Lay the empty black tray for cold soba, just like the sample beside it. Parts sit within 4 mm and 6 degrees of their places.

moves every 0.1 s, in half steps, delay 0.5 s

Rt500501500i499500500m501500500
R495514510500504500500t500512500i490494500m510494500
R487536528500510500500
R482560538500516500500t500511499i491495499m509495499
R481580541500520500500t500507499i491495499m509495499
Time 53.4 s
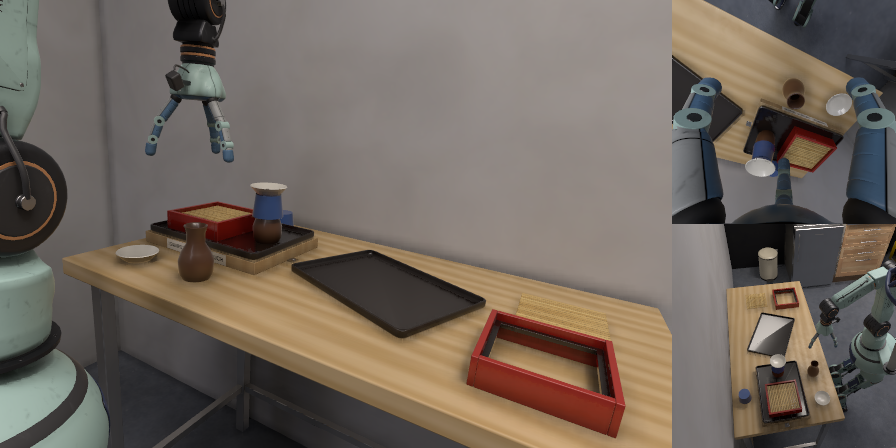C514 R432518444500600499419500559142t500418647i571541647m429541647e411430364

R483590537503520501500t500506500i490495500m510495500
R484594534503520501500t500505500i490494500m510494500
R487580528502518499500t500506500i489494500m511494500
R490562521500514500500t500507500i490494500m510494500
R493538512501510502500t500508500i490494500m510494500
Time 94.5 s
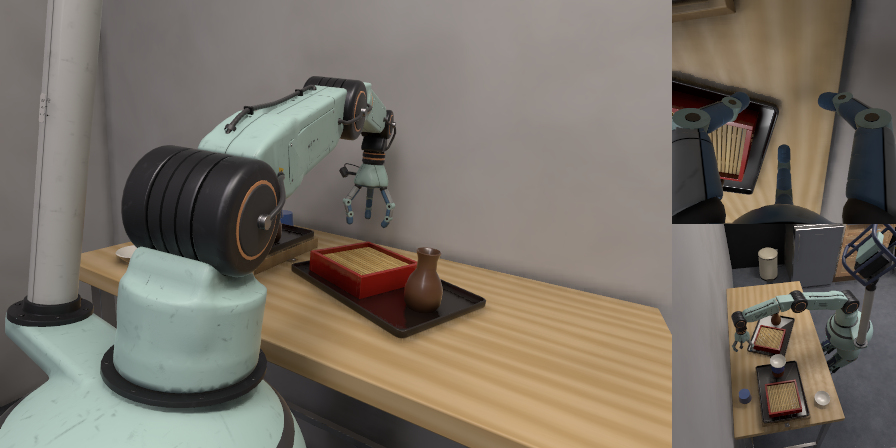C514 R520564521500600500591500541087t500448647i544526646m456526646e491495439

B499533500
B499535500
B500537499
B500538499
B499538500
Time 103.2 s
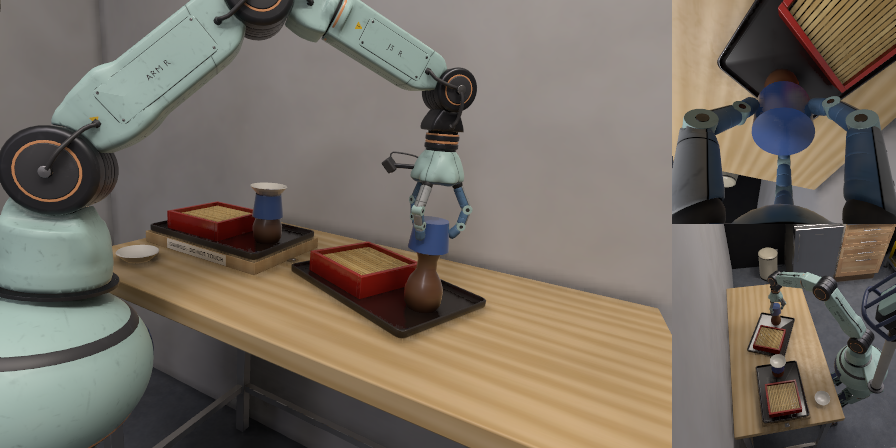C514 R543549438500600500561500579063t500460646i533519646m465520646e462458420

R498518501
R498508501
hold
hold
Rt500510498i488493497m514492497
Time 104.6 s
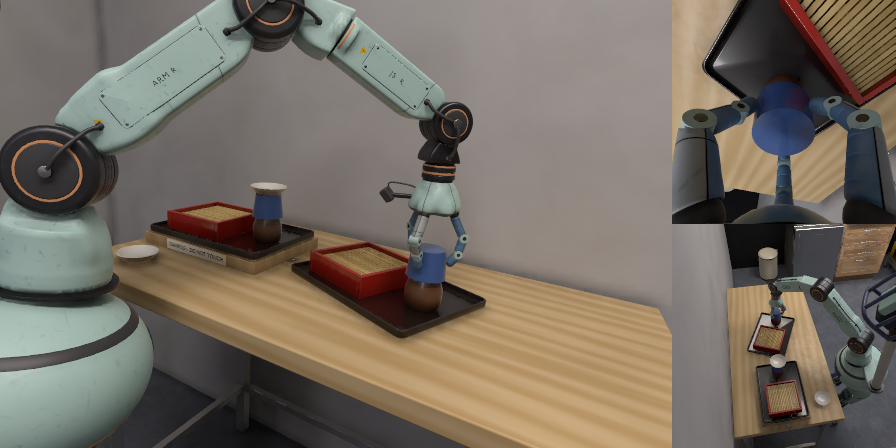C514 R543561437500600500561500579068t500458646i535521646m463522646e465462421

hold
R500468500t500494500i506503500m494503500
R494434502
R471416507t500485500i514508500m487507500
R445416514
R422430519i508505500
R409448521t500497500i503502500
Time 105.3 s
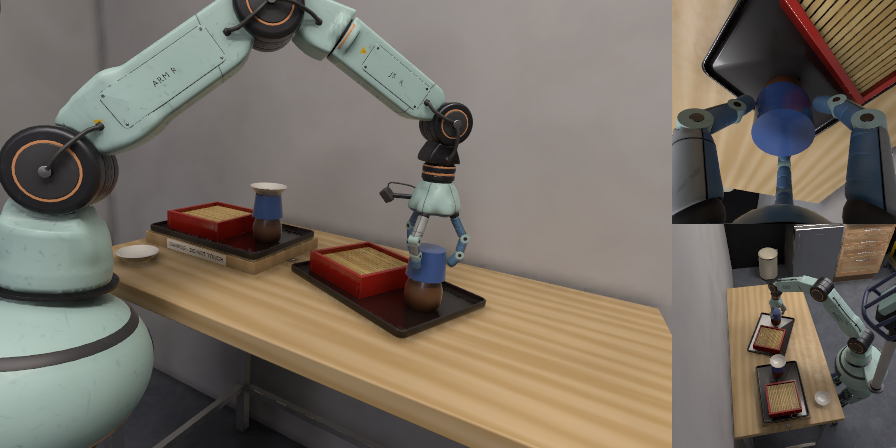C514 R544558437500600500561500579076t500454646i539523646m460523646e465461421

R401466523
R396478527499498503500
R393488526
R393496526
R391504527
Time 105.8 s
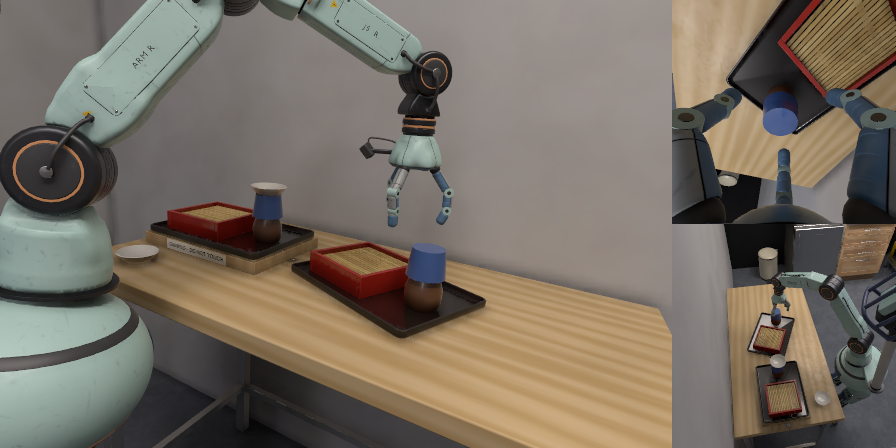C514 R528538441501600500561499579105t500439646i552530646m448530646e447446420

R391510527
R393514526
R393516526
R393520526
R393522526
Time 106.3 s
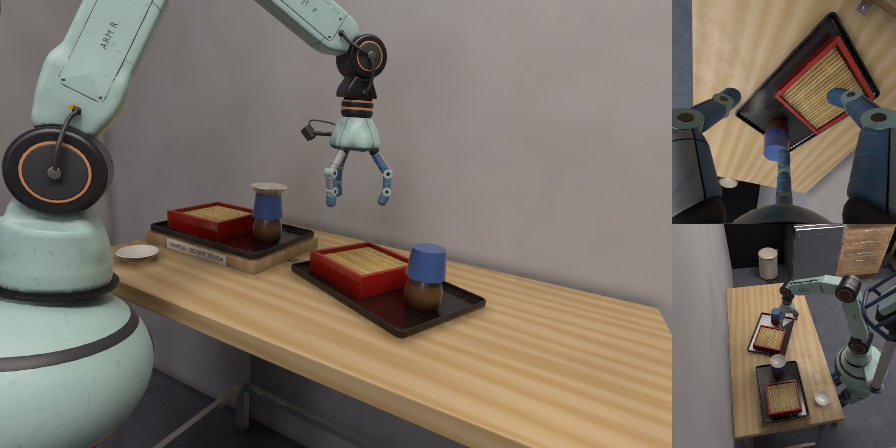C514 R499535449501600500560500580106t500439646i553531646m448530646e425436417

R396524527
R396528527501498502500
R396530527
R398530526
R396532527
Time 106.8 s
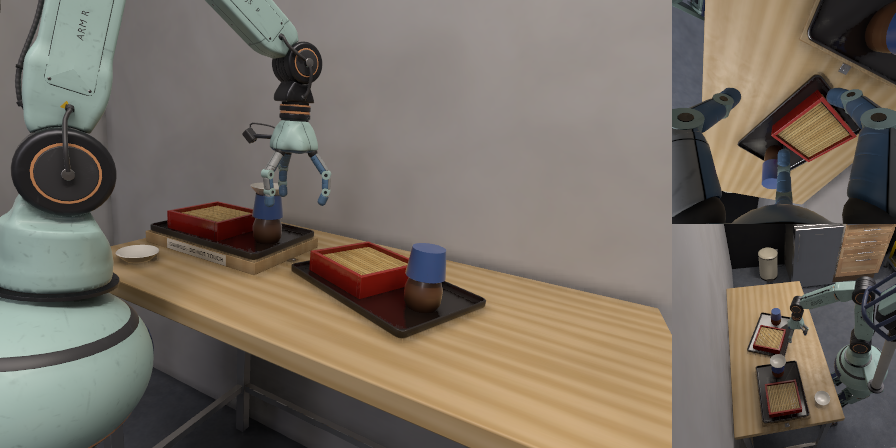C514 R470540456501600500560500580106t500439646i553531646m448530646e410431411

R398534526
R398536526500500504500
R398538526500498504500
R398538526
R398540526
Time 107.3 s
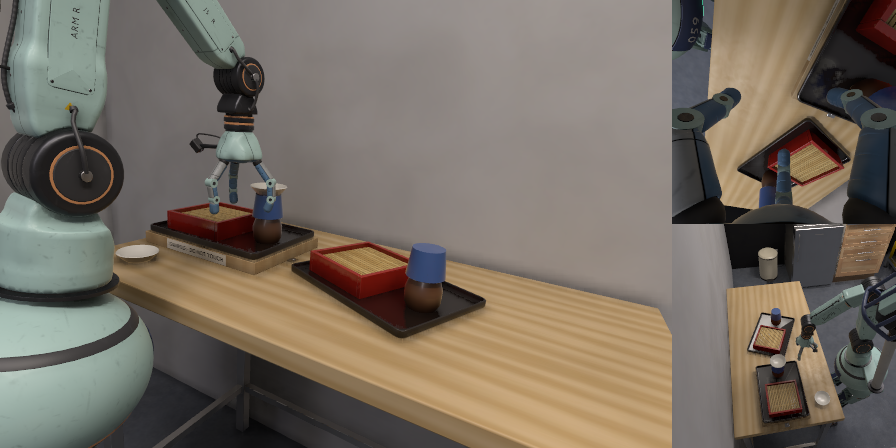C514 R442548463502600500559499581106t500439646i553531646m448530646e405430405

R399542527
R400542526
R402544525
R405544523
R420538520
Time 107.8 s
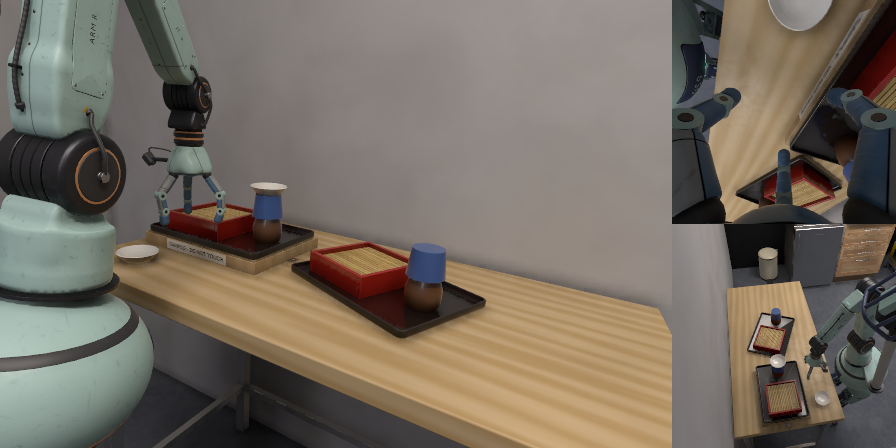C514 R414558470501600499559500581106t500439646i553531646m448530646e408431411

R443530515
R468518509
hold
hold
hold
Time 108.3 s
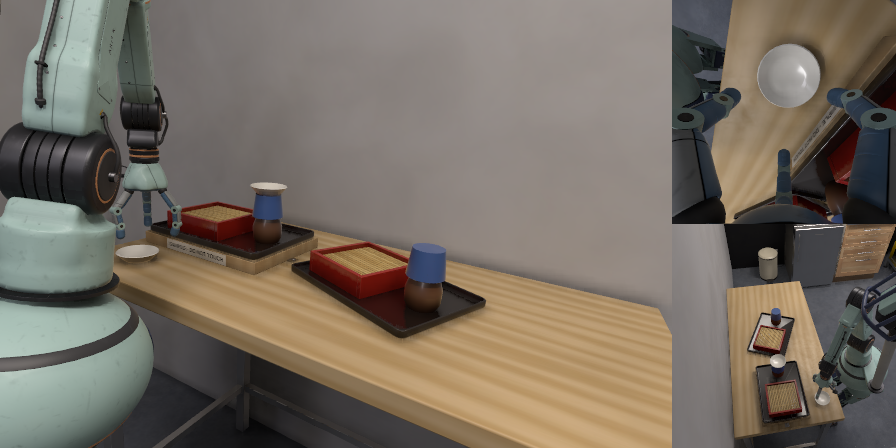C514 R389569476501600499559500581106t500439646i553531646m448530646e404435428

hold
R502526503500498500500
R503550505t500508500i495497500m505497500
R502558506
R499548503501498502500i495497500m505497500
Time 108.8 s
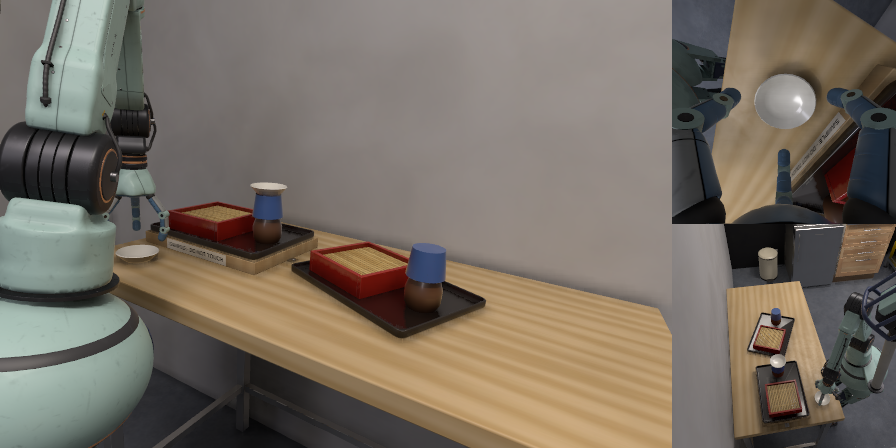C514 R385571477500600500559500581106t500439646i553531646m448530646e402436431

R500528500t500501500i495497500m505497500
Rt500496500i499499500m501499500
Rt500500501i494497500m506497500
Rt500502500
Rt500512500i495497500m505497500
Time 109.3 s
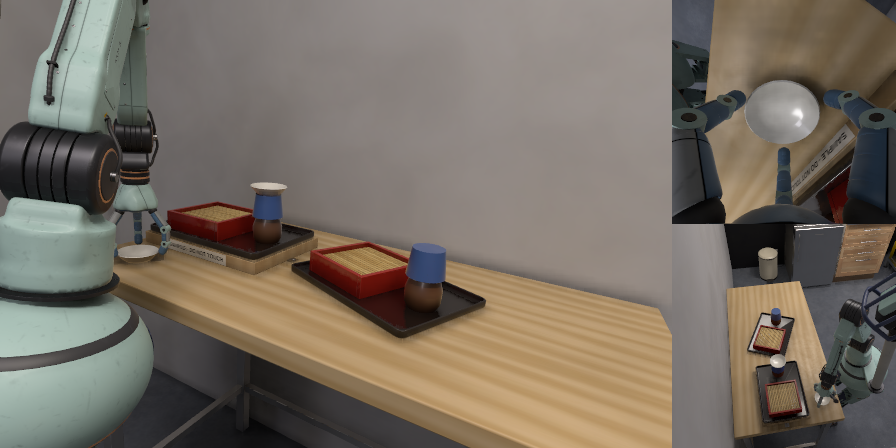C514 R385582478500600500558501582094t500446646i548528646m452528646e400441442

Ri495497500m504497500
Rt500500499i497498500m503498500
Rt500499500i492495500m508496500
Rt500503499i488492498m512494498
Rt500507500i489494499
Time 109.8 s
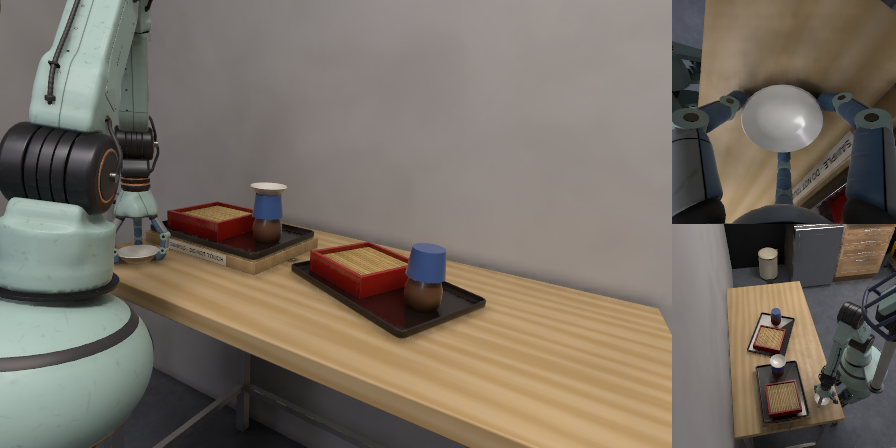C514 R386583478499600500557500582084t500448647i542525646m458525646e400442443

Rt500512499i489494498m510494498
Rt500512499i492495499
Rt500507499i495495499m504496500
Rt500504500i498496500m502497501
R503496498t500502500i500496500m500497500
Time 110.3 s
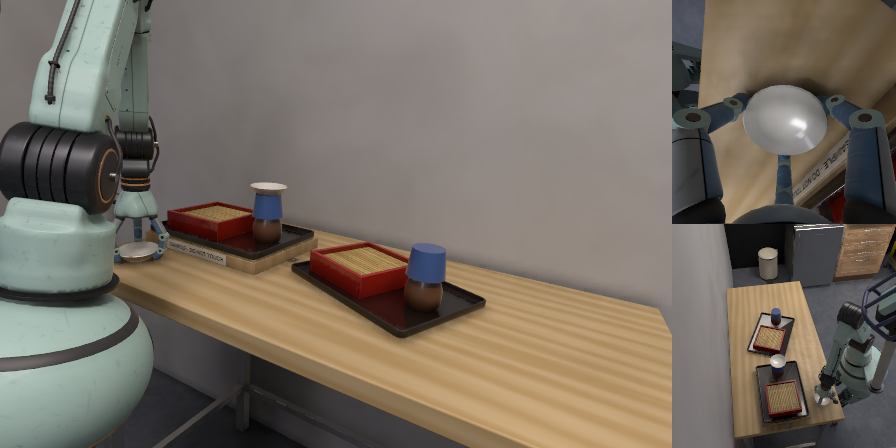C514 R386583478499600500557500582069t500451646i535520646m466520645e400442443

R520476494t500501500i500497500m499498500
R543454489498502501500i500498500
R567446483t500501500i500499500m499500500
R586446478
R596450476497500499500
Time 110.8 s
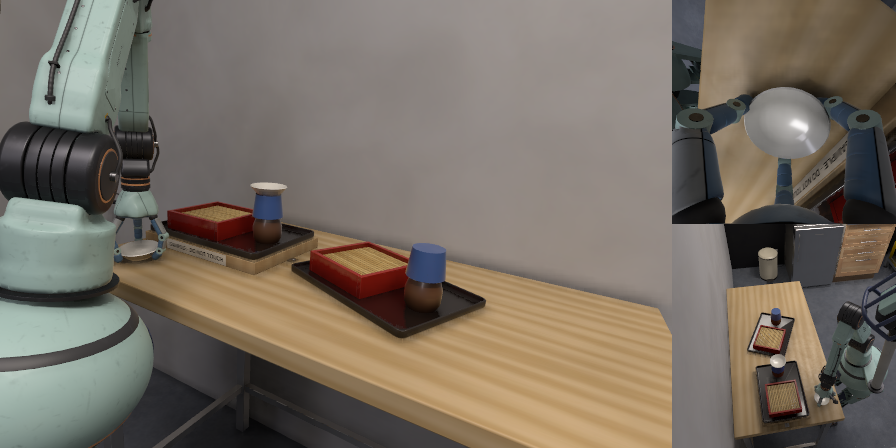C514 R386583478499600500557500582069t500453647i535521646m466520646e400442443

R598456475t500501500i500499500
R598460475497502499500
R601462476497502499500m500501500
R602464474497500499500i499500500
R604464473494500499500
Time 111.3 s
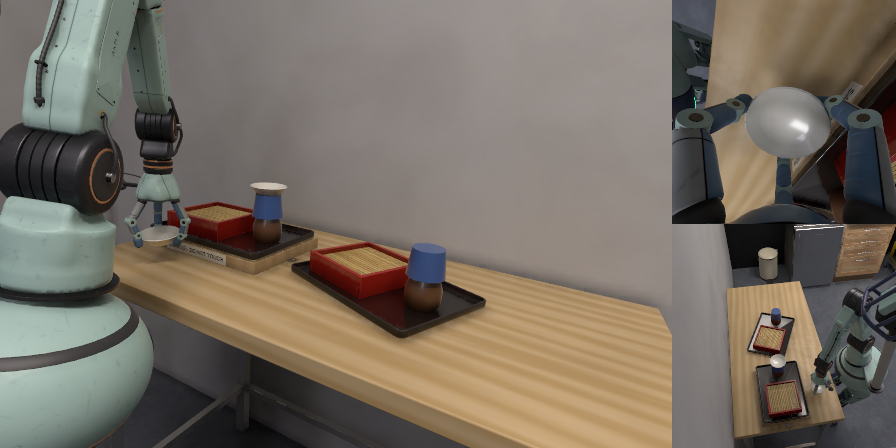C514 R405570473498600499558502581071t500453647i536521647m464520646e408434425

R604466473
R605468475
R605472475497500499500m500499500
R607472474496502500500
R605474475
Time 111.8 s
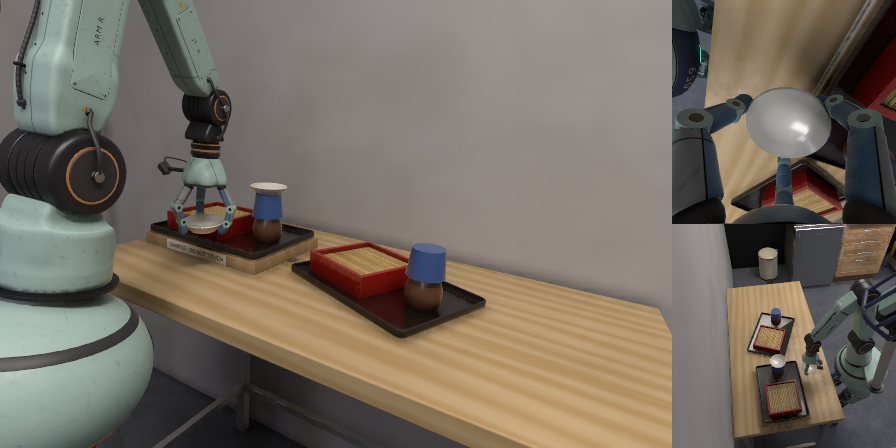C514 R432559466496600497558505581071t500453647i537521647m464521646e410432414

R609476473496500498500
R609478473496500498500
R607478474
R610480475496500500500
R610482475
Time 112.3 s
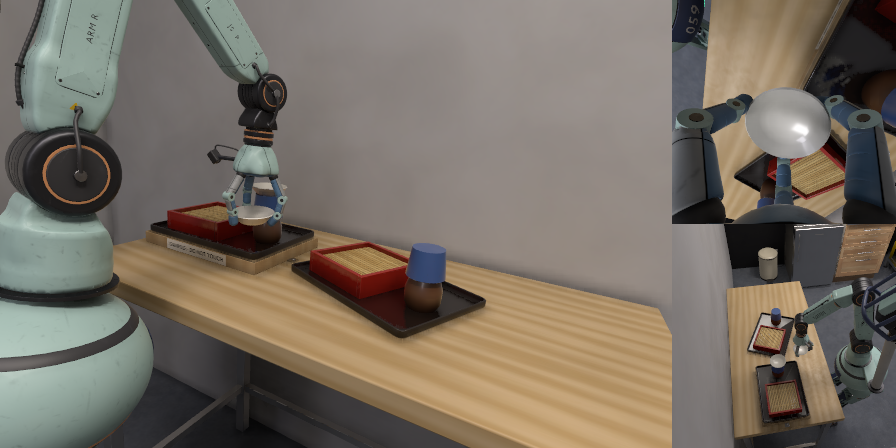C514 R460551459494600496559507580071t500453647i536521647m464520646e414433415

R611486473497502499500
R609488473497502499500
R609490473
R609494473497500499500
R610498472496500500500
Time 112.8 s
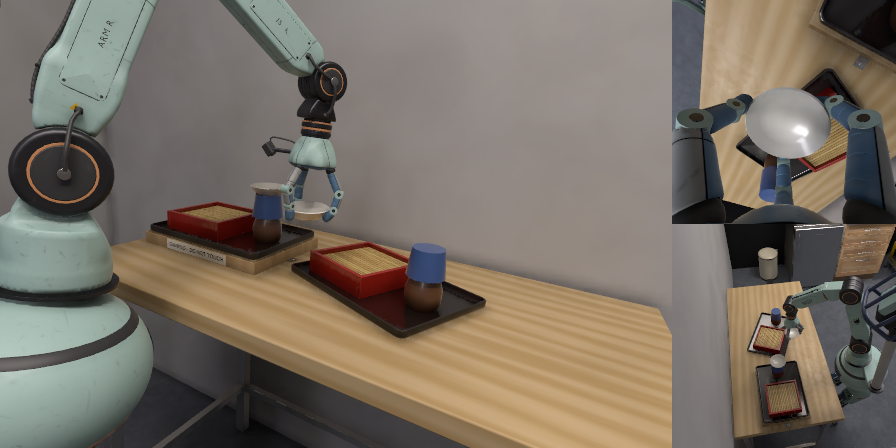C514 R489545451493600494559509580071t500453647i536521647m464520646e427437420

R609504473
R607512474497502499500
R601520476
R581528479
R555528486499500498500
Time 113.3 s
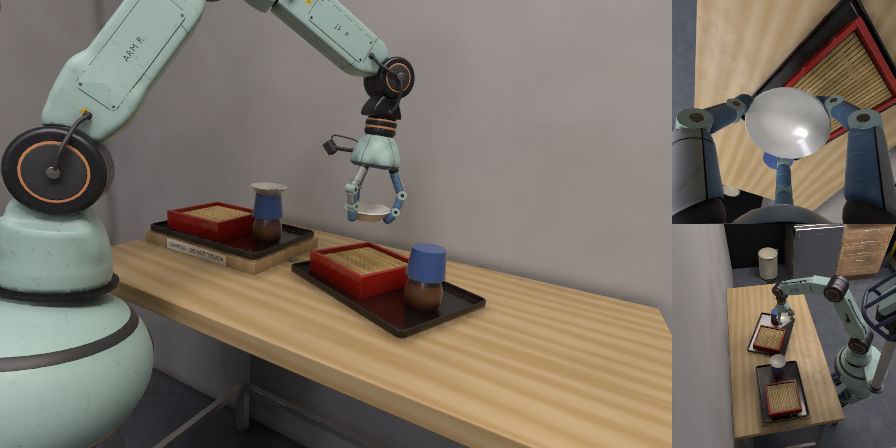C514 R519543443492599492560512579071t500453647i536521647m464520646e447447423

R527518494
R507506500499500498500
hold
hold
hold
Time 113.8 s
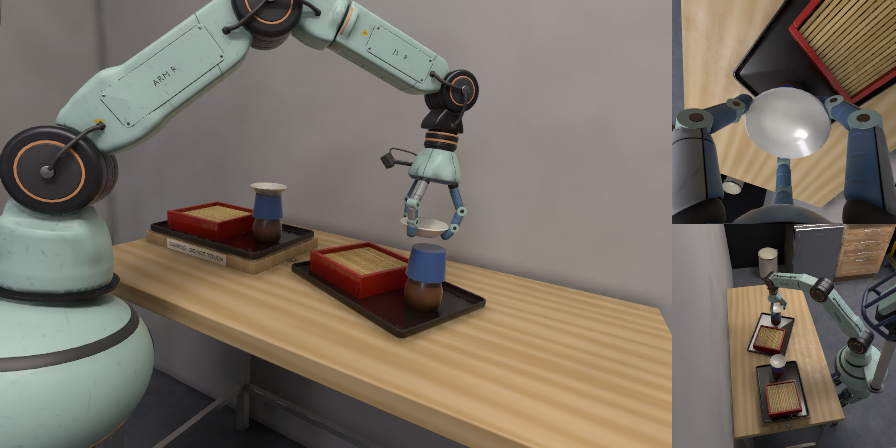C514 R542548437491599490560513579071t500453647i536521647m464520646e466463423

hold
hold
R501510497498500497500
R500518496497500495500
R498520497
R500514500
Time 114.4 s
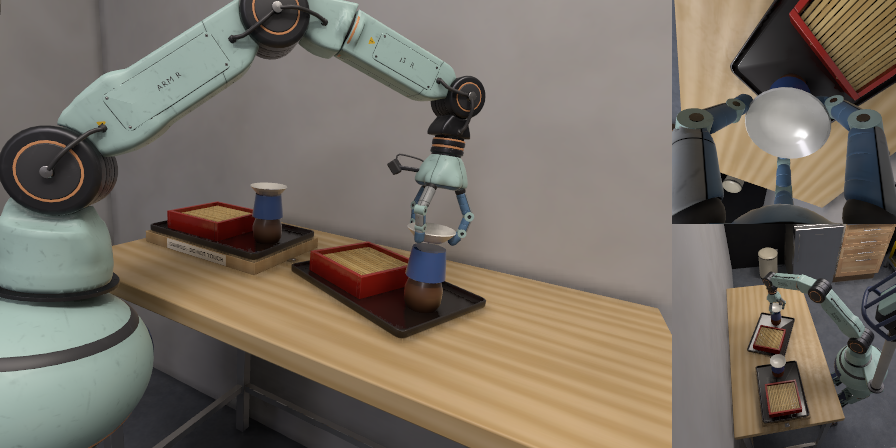C514 R543549437491599490560513579071t500453647i536521647m464520646e467464423

R500508500
hold
R500500500
hold
hold
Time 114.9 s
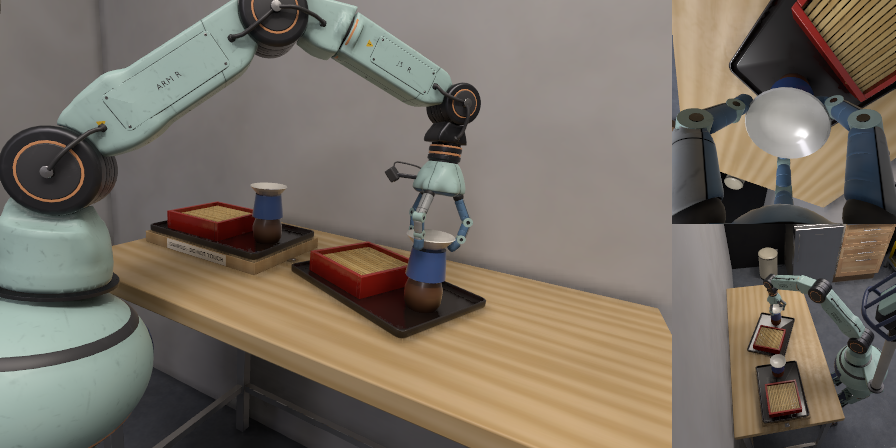C514 R543553436494599488561513578071t500453647i536521647m464520646e467464423

hold
Rt500499500i501501500m499501500
Rt500496500i503502500m497502500
Rt500494500i505503500m495503500
Rt500485500i515509500m485509500
Rt500490500i514508500m486508500
hold
Rm495503500
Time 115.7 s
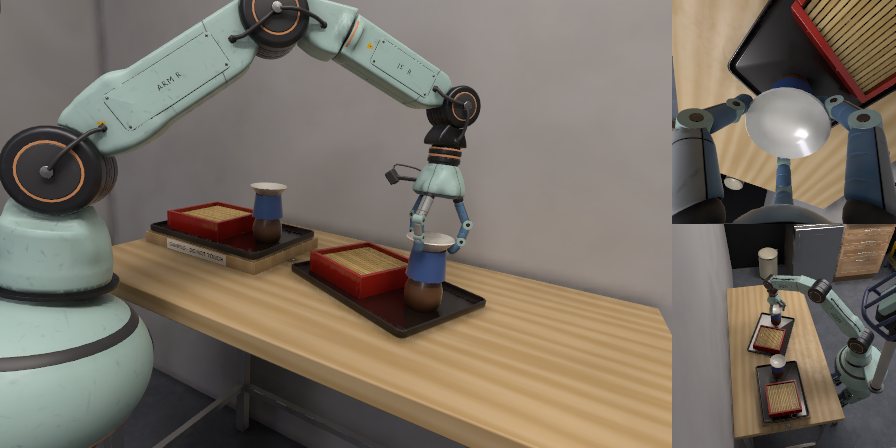C514 R543553436494599488561513578073t500452647i537522647m463521646e467464423

hold
hold
hold
hold
hold
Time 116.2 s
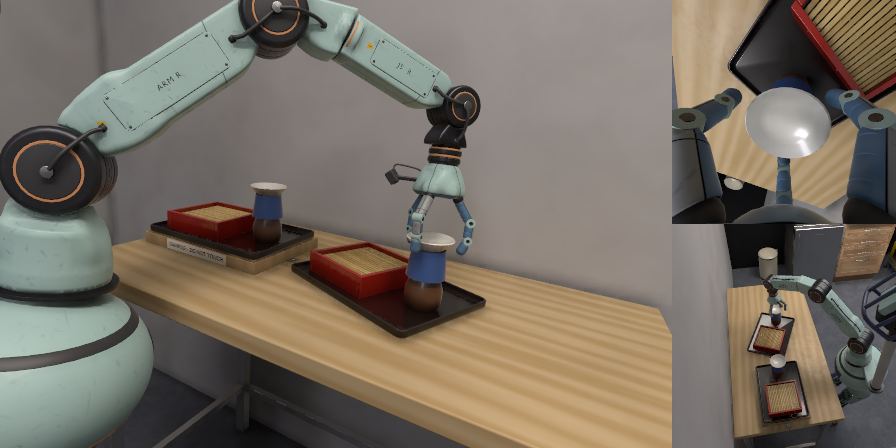C514 R543553436494599488561513578105t500440647i552531647m447530647e467464423

R497474499t500489500i509505500m491506500
R494446499t500477500i518510500m483510500
R480428494t500480500i517510500m483510500
R462426489t500490499
R445432485t500497500
R439446482t500499500i501500500
R444470484
R457492489
R478500495
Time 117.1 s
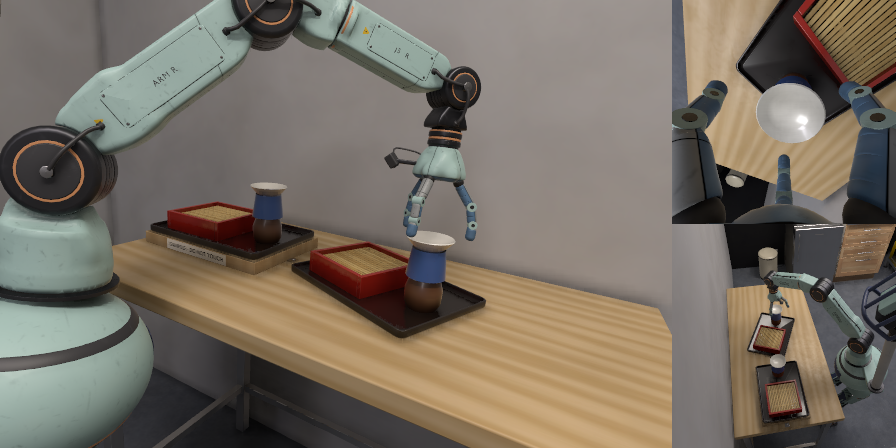C514 R540541436494599489561513578142t500419647i569540647m431540647e460457421

R493500497
hold
hold
hold
hold
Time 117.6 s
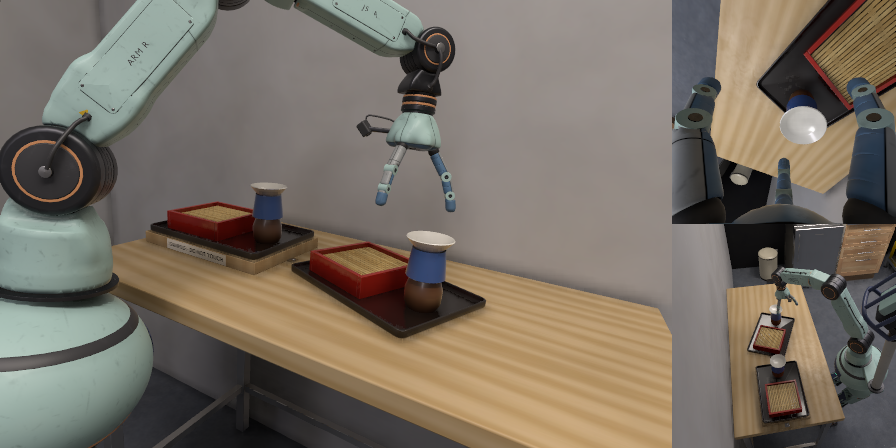C514 R527532432494599489561513578142t500418647i571541647m429541647e448447419

hold
hold
hold
hold
hold
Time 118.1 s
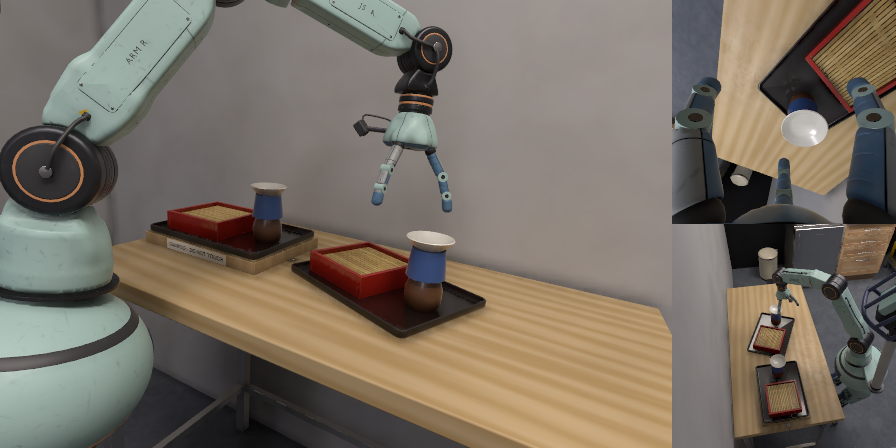C514 R527532432494599488561513578142t500418647i571541647m429541647e449447419

hold
hold
hold
hold
hold
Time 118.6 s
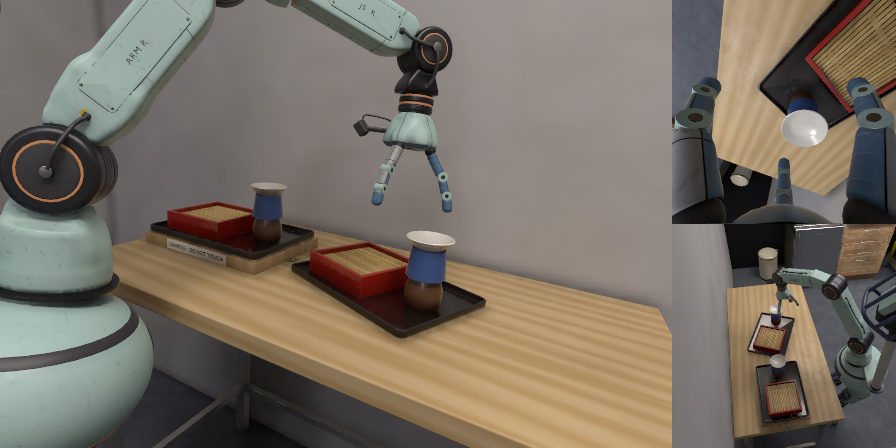C514 R527532432494599488561513578142t500418647i571541647m429541647e449447419

done
